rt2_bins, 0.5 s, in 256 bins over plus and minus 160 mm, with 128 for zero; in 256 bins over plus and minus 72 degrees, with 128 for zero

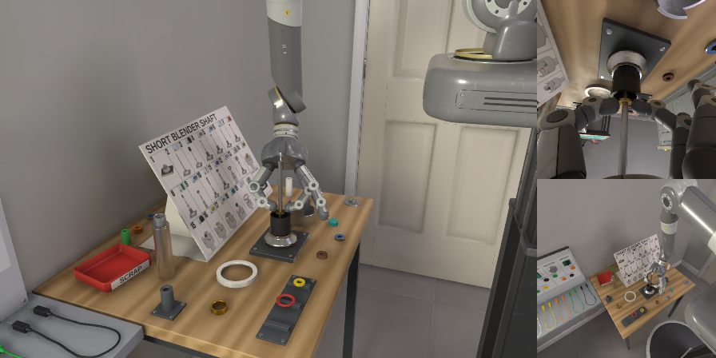R 452 26 875, -12 54 -84, -97 -23 -1, 15, tips 0 -22 158, 30 100 174, 0 17 160, -30 100 174. Base. Camera 155 885 1326, 33 -86 -38, -94 -35 -1

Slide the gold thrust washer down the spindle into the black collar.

0 128 128 128 128 128 128 210 128 120 129 128 131 126 128 139 130 128 131 126 128 128 128
